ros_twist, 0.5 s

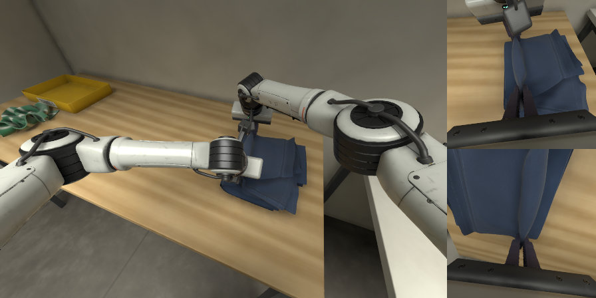R 706 -56 866, 39 -12 -91, 20 98 -5, 9. L 510 -14 869, 55 -15 -82, -20 -98 4, 9. Base. Head 6 45. Camera 151 8 1316, 71 7 -70, 10 -100 0

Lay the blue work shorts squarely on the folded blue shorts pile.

right_twist: {linear: {x: 0.003, y: 0.010, z: 0.015}, angular: {x: 0.03, y: -0.01, z: 0.01}}
right_gripper: {position: 0.081}
left_twist: {linear: {x: 0.003, y: 0.009, z: 0.014}, angular: {x: 0.03, y: -0.01, z: 0.00}}
left_gripper: {position: 0.065}
cmd_vel: {linear: {x: 0.000, y: 0.000}, angular: {z: 0.000}}
head: {pan: 0.00, tilt: 0.00}
